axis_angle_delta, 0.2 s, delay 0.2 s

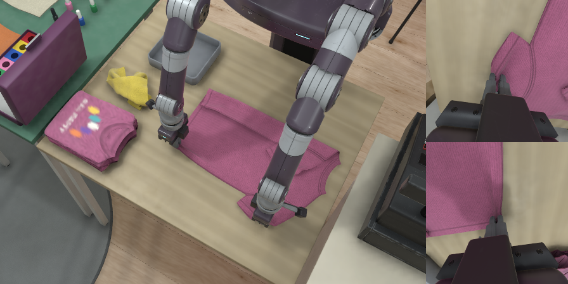R 474 -164 15, 0 0 -100, 100 1 0, 4. L 555 196 14, 0 0 -100, -100 -2 0, 10. Base. Camera 1016 298 1300, -41 -25 -88, -51 86 0

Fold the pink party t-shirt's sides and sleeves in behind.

right position: -0.1 0.0 -0.3; rotation: 0.33 0.94 0.03 0.3; gripper: 0.4
left position: -0.7 0.0 -0.4; rotation: -0.09 1.00 0.00 0.1; gripper: 0.5
base: 0.0 0.0 0.0
